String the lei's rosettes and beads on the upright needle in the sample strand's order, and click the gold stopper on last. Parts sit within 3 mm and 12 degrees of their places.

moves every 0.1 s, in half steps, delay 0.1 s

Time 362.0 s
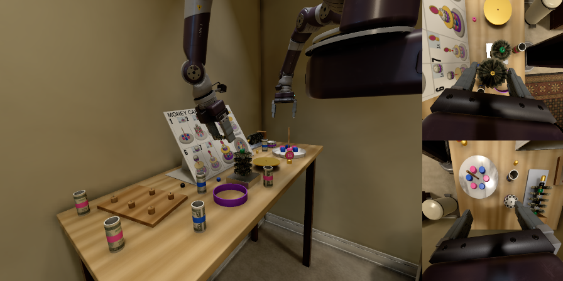C512 R591528507487597479415500552094e604423470 L504530406535590525558500419065e503414372

L522494495500510500500
hold
L503498497
hold
hold
hold
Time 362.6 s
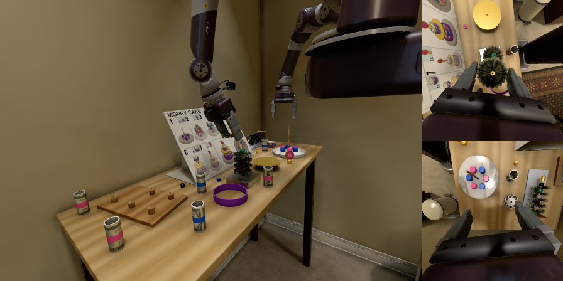C512 R591528507487597479415500552094e604423470 L510529405537590522551500414065e506413374

hold
hold
L501500496
Le488500508
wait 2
L500498497
L501498498
L512500502
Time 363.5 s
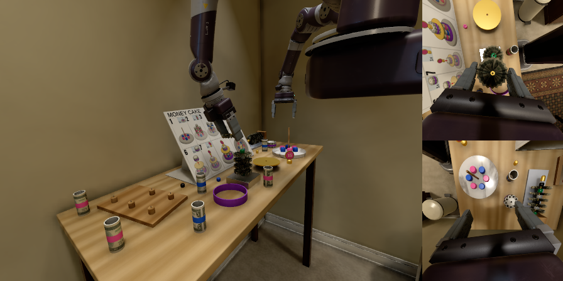C512 R591528507487597479415500552094e604423470 L510530405537590522551500414065e505412374

L524502509
L534502516
L537502518
L532504514501500498500
L524506509
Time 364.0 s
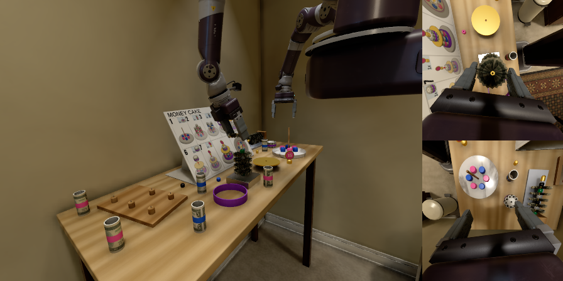C512 R591528507487597480415500552094e604423470 L516530409537590522551500414065e509413377

L512506505
L503506500
L500506497
L500506497
L500508497
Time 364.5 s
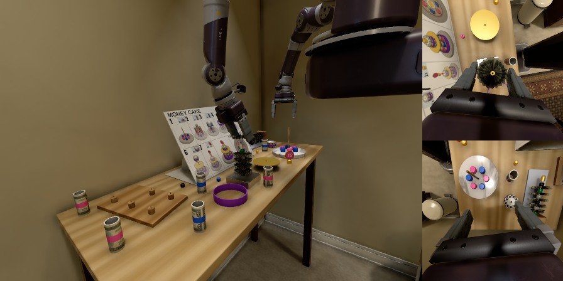C512 R591528507487597480415500552094e604423470 L519532411538590522551500414065e511414379

L500508497
L500510497
L500516497
L500524497
L500530497
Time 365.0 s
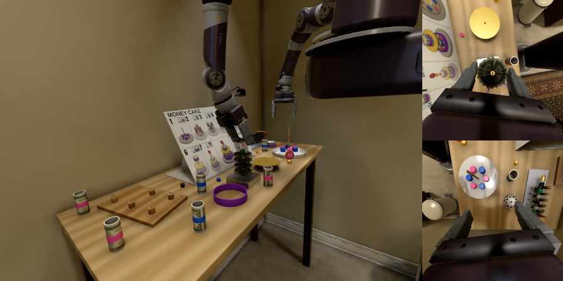C512 R591528507487597480415500552094e604423470 L519536411538590522551500414065e510417381

L500524497
L500516497
L500508497
L500504497
hold
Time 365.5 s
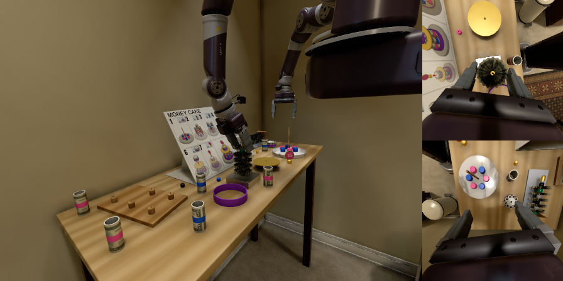C512 R591528507487597480415500552094e604423470 L519541411537590522551500414065e508422382

hold
hold
L500500497500500500511
hold
hold
hold
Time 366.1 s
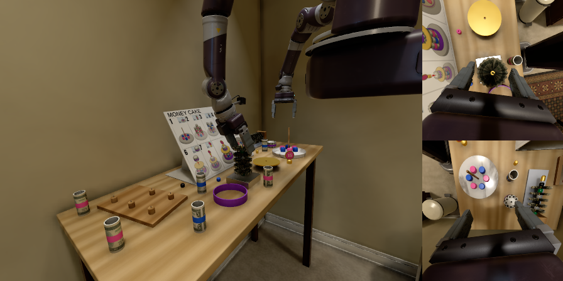C512 R591528507487597479415500552094e604423470 L519542411538590522551500414076e508423382

L503498497
hold
hold
hold
L494486495
L485470490
